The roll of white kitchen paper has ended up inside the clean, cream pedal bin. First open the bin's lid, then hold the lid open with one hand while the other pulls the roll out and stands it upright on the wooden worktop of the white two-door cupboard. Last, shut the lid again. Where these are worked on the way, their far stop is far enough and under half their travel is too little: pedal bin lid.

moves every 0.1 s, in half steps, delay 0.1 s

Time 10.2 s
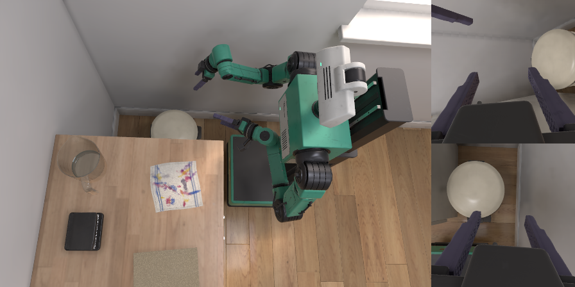C571 R515811418463593502507500600062e598796419 L539814377424544547549587497070e605796279

R501542498e500542500 L503542499e500542500
R501540498e500542500 L501540498e500542500
R501540498e500542500 L501542498e500542500
R501540498e500542500 L500542500e500542500
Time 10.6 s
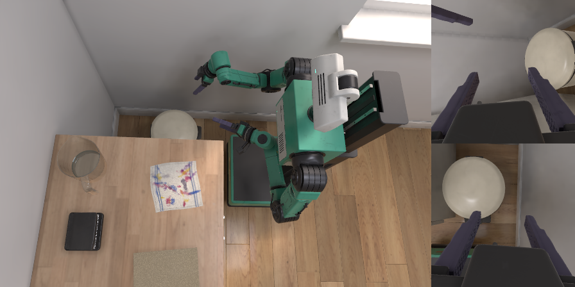C571 R515820417463593502507500600062e598805419 L540824377424544547549587497070e605805279

R502538501e498542499 L502538501e499542502
R502540501e500542500 L503538499e500542500
R501538498e499542502 L501538498e500542500
R501540498e500542500 L501542498e500542500
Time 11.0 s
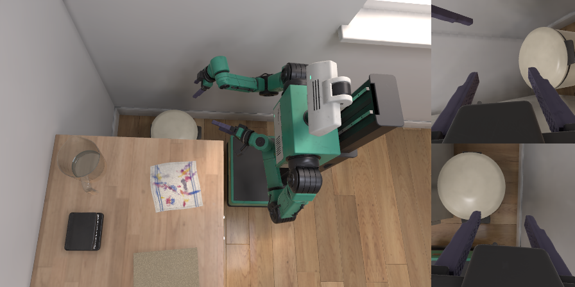C571 R515829418463593502507500600062e598814419 L540832377424544547549587497070e605815279

R501540498e500542500 L500542500e500542500
R503540499e498542499 L500540500e500542500
R502540501e500542500 L501540498e500542500
R500540500e500542500 L503540499e500542500
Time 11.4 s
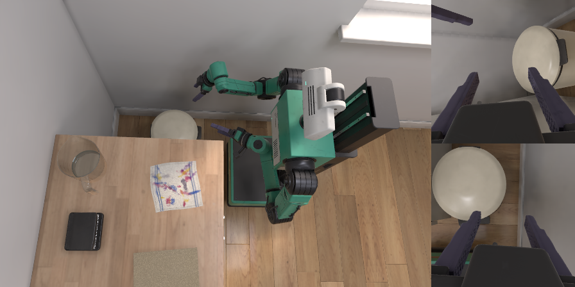C571 R515838418463593502507500600062e598823419 L539841377424544547549587497070e605824279

R501542498e500542500 L503542499e500542500
R501540498e500542500 L500540500e500542500
R501538498e497540501 L500538500e500542500
R500538500e499540502 L502540501e500542500
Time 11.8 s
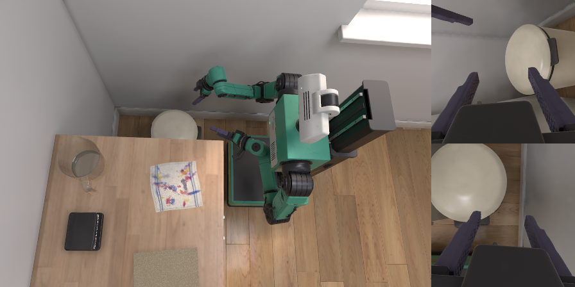C571 R515847417463593502507500600062e598832419 L539850377424544547549587497070e605833280

R502540501e500542500 L503542499e498542499
R502542501e501542498 L501542498e498542499
R501542498e500542500 L501540498e500542500
R501540498e500542500 L500540500e500542500
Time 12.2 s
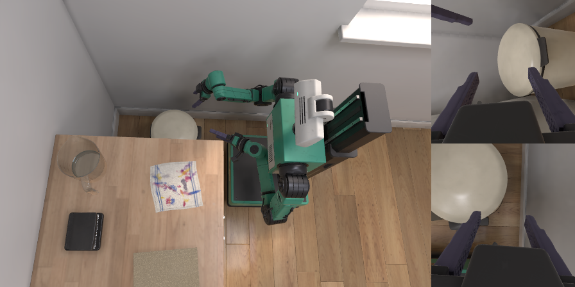C571 R515856418463593502507500600062e598841419 L540860377424544547549587497070e605842279

R501538498e497542501 L500538500e500542500
R500538500e498542499 L500538500e500542500
R500540500e500542500 L501542498e500542500
R503540499e500542500 L503542499e500542500
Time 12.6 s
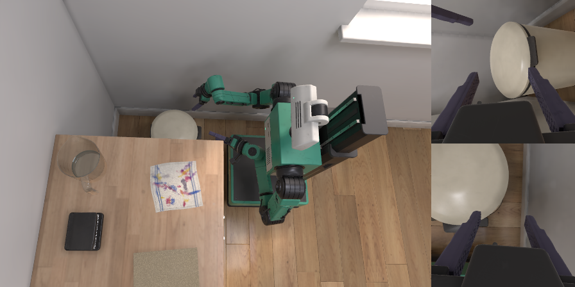C571 R515865418463593502507500600062e598850419 L539869377424544547549587497070e605851279

R503540499e500542500 L503542499e500542500
R500540500e500542500 L500540500e500542500
R500536500e497540501 L500536500e500542500
R501530498e493540500 L500528500e499542502
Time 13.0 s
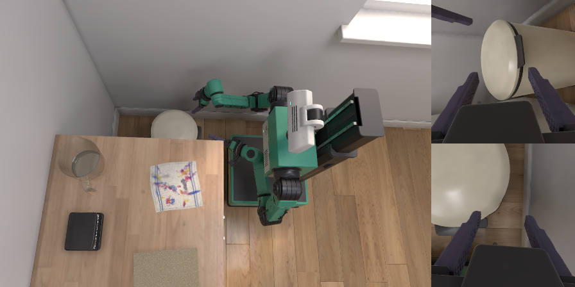C571 R515874418463593502507500600062e598859419 L540877377424544547549587497070e605860279

R501520498e493532500 L501522498e499534502
R500514500e496520500 L501514498e500520500
R502506501
hold
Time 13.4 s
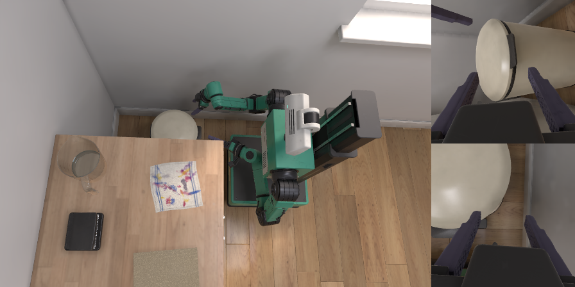C571 R515877418463593502507500600062e597864419 L540881376424544547549587497070e605865280

hold
L500502500
hold
L500500500500500500497
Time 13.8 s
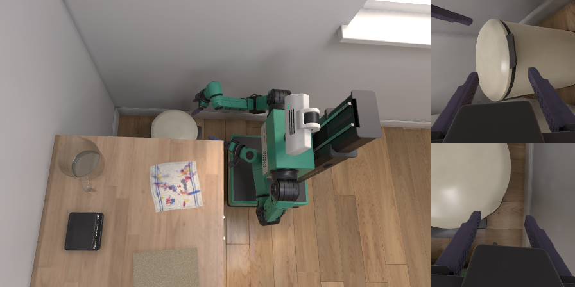C571 R515877418463593502507500600062e597864419 L540881377424544547549587497070e605865280

L492506509
L480516521500502500500
L467526534498506499500
L459534543498508499500
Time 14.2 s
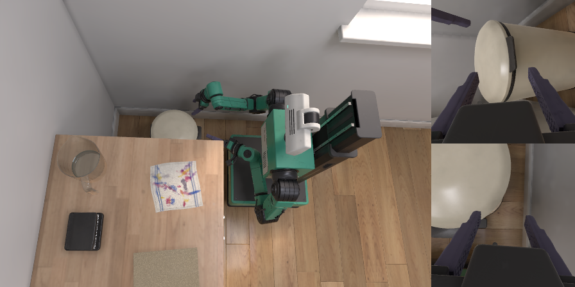C571 R515877418463593502507500600062e597864419 L535884381425545548549587496070e602866284

L454536547498508499500
L454534544498506499500
L457526532498504499500
L460518515
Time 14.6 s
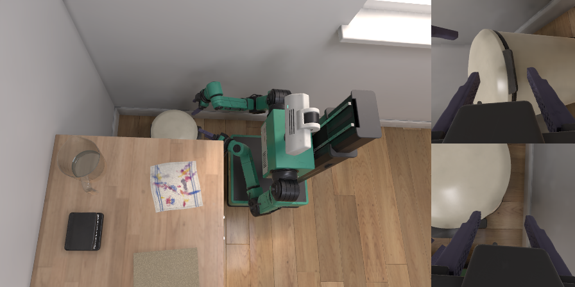C571 R515877418463593502507500600062e597864419 L525891390427546550549587493067e595866292

L467510503500502500500
L476504501
L487494499
L496478500
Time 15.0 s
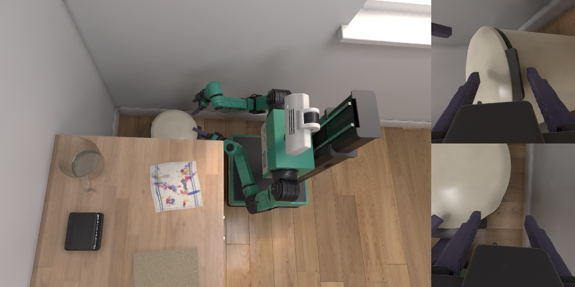C571 R515877418463593502507500600062e597864419 L520892391427546551549587492067e592866294

L498462499
L498450499
L487446499
L472448499
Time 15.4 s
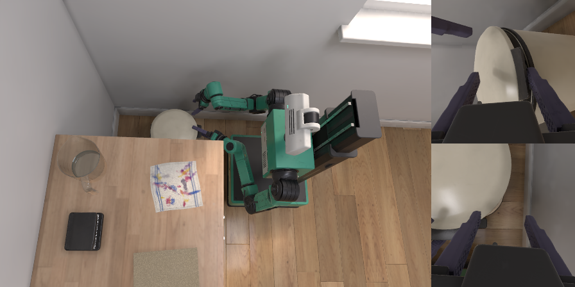C571 R515877418463593502507500600062e597864419 L519883391427546551549587492067e590865294

L462438497503496507500
L460424496503490514500e471492517
L463412496505484519500
L464404497505480522500
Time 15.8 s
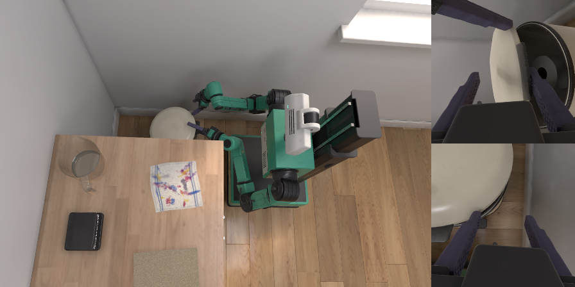C571 R515877418463593502507500600062e597864419 L512871390423541548545589496068e585864295

L458394495508478529500
L457404497508478529500
L457422494508476529500
L456432492508476529500
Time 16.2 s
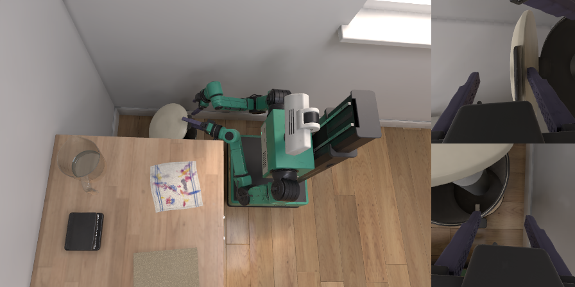C571 R515877418463593502507500600062e597864419 L502850389408521534525597507067e580862305

L454444490509476527500
R499498497 L455452489511476523500
R497500498500498500500 L459470482518480516500
R495502497 L466492472526486507500
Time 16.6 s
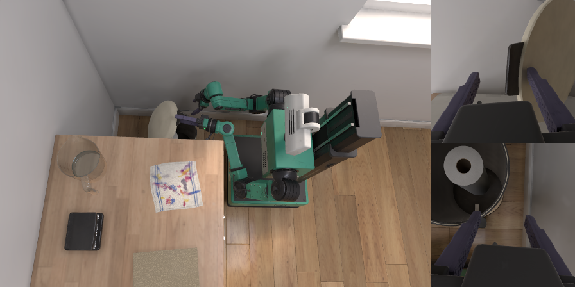C571 R515878417463593502506500600062e597864419 L492840387402503519507598519067e576859312

R495504497500496500500 L467506466533488499500
R493504496 L468510464534488498500
R493504496502496501500 L467510466535488496500
R493502496502496501500 L467512466535490496500
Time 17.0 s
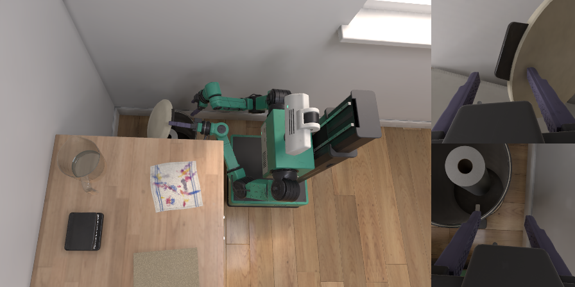C571 R513879417463593501504500600062e596864419 L485842380401501510505590543067e576859311

R493502496500496500500 L470510465535490496500
R494504494500496500500 L471510463534488498500
R493506493500496500500 L472512466534488498500
R490506494499494502500 L475516468535488496500
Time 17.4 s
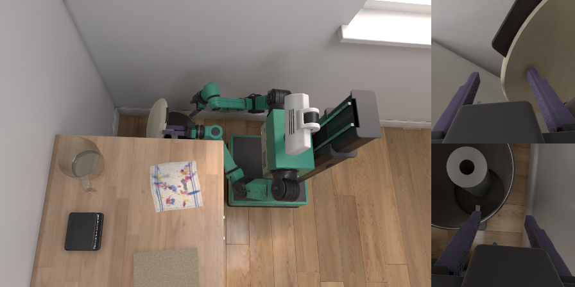C571 R512880416464593501501500600062e596864420 L479844373400501503503578563067e576859311

R486506492499494502500 L477520469535488496500
R486508492500494500500 L481522470535490496500
R486510492500494500500 L479522469535490496500
R486508492501494503500 L479524469534488498500
